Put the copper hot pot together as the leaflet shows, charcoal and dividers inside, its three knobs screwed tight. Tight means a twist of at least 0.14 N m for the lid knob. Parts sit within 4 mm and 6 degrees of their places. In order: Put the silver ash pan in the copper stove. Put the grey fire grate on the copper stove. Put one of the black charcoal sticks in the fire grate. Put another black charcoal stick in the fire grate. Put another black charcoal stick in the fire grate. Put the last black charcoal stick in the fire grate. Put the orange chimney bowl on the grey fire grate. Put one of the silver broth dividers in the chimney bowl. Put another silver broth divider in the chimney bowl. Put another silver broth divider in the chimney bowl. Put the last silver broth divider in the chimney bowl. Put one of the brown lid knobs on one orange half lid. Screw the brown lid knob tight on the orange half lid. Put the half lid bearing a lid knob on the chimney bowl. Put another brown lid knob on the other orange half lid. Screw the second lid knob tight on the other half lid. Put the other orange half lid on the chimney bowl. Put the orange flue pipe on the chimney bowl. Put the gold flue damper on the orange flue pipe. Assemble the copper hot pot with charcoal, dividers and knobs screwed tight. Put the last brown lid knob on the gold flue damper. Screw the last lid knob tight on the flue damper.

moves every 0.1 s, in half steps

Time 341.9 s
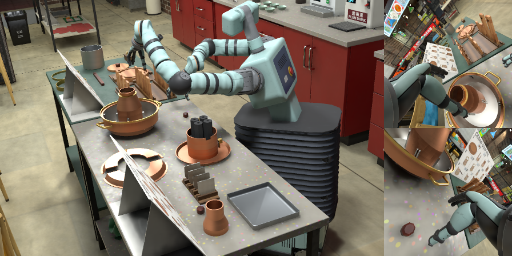C526 R466713776500600500405500532081t513489603i518589604m504590605e510672839 L428657741500600501565500424081t513511603i518411604m503410606e477655672

B524478502
B515486501
hold
hold
hold
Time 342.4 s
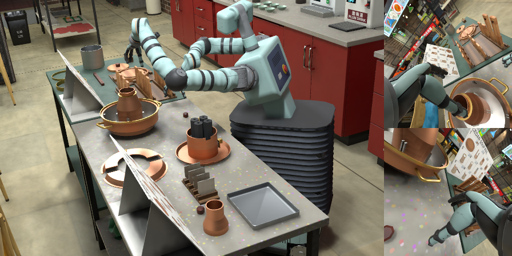C526 R464712781500600500405500532081t513489603i518589604m504590605e505671847 L425656746500600501565501424081t513511603i518411604m503410606e474655679

hold
hold
hold
hold
hold
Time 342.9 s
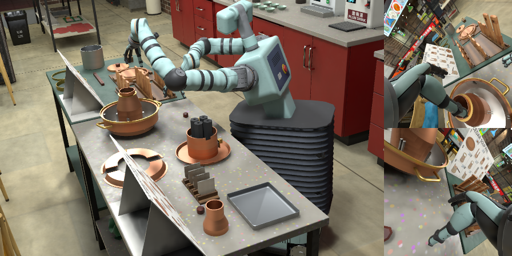C526 R463713782500600500405500532081t513489603i518589604m504590605e505671847 L425657747501600501565500424081t513511603i518411604m503410606e473655680

hold
hold
hold
hold
hold
